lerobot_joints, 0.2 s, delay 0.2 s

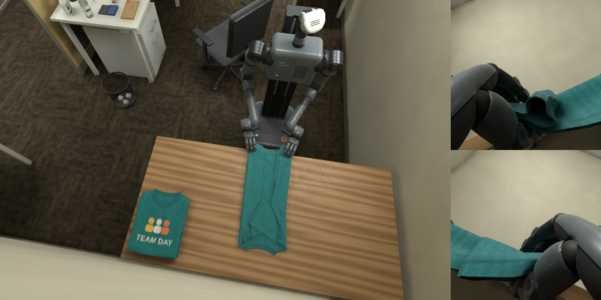R joints -18 12 -24 93 13 36 -2, 519 -151 -9, 90 30 -32, 34 0 94, 33, tips 17 22 124, 26 70 125, 6 72 126, -15 71 121. L joints -18 0 -28 89 7 36 -8, 517 55 -9, 89 -32 -32, -34 0 -94, 32, tips 17 -22 123, 26 -71 125, 6 -72 125, -15 -73 121. Torso joints 583. Base. Camera 1251 -209 1557, -41 -7 -91, -16 99 0
{"right_j1.pos": -18.2, "right_j2.pos": 12.3, "right_j3.pos": -23.9, "right_j4.pos": 93.0, "right_j5.pos": 13.2, "right_j6.pos": 36.4, "right_j7.pos": -2.2, "right_grip.pos": 34, "right_thumb_x.pos": 16.8, "right_thumb_y.pos": 21.5, "right_thumb_z.pos": 123.7, "right_index_x.pos": 25.6, "right_index_y.pos": 70.0, "right_index_z.pos": 125.3, "right_middle_x.pos": 5.6, "right_middle_y.pos": 72.0, "right_middle_z.pos": 125.8, "right_ring_x.pos": -14.7, "right_ring_y.pos": 71.1, "right_ring_z.pos": 121.4, "left_j1.pos": -18.0, "left_j2.pos": 0.5, "left_j3.pos": -28.3, "left_j4.pos": 89.3, "left_j5.pos": 7.1, "left_j6.pos": 35.6, "left_j7.pos": -8.0, "left_grip.pos": 34, "left_thumb_x.pos": 16.6, "left_thumb_y.pos": -22.3, "left_thumb_z.pos": 123.4, "left_index_x.pos": 25.7, "left_index_y.pos": -70.6, "left_index_z.pos": 125.1, "left_middle_x.pos": 5.6, "left_middle_y.pos": -71.7, "left_middle_z.pos": 125.1, "left_ring_x.pos": -14.9, "left_ring_y.pos": -73.3, "left_ring_z.pos": 121.4, "t1.pos": 582.5, "forward.pos": 0.0, "left.pos": 0.0, "turn_left.pos": 0.0}

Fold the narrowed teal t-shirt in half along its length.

{"right_j1.pos": -18.6, "right_j2.pos": 12.4, "right_j3.pos": -24.0, "right_j4.pos": 93.4, "right_j5.pos": 13.2, "right_j6.pos": 36.1, "right_j7.pos": -2.1, "right_grip.pos": 19, "right_thumb_x.pos": 17.0, "right_thumb_y.pos": 21.6, "right_thumb_z.pos": 123.8, "right_index_x.pos": 25.5, "right_index_y.pos": 65.7, "right_index_z.pos": 123.8, "right_middle_x.pos": 5.6, "right_middle_y.pos": 66.5, "right_middle_z.pos": 124.3, "right_ring_x.pos": -14.7, "right_ring_y.pos": 69.7, "right_ring_z.pos": 121.1, "left_j1.pos": -18.4, "left_j2.pos": 0.5, "left_j3.pos": -28.4, "left_j4.pos": 89.6, "left_j5.pos": 7.1, "left_j6.pos": 35.4, "left_j7.pos": -8.0, "left_grip.pos": 30, "left_thumb_x.pos": 16.7, "left_thumb_y.pos": -22.5, "left_thumb_z.pos": 123.4, "left_index_x.pos": 25.7, "left_index_y.pos": -69.6, "left_index_z.pos": 124.9, "left_middle_x.pos": 5.6, "left_middle_y.pos": -67.9, "left_middle_z.pos": 124.1, "left_ring_x.pos": -14.9, "left_ring_y.pos": -71.9, "left_ring_z.pos": 121.2, "t1.pos": 582.3, "forward.pos": 0.1, "left.pos": 0.0, "turn_left.pos": 0.0}
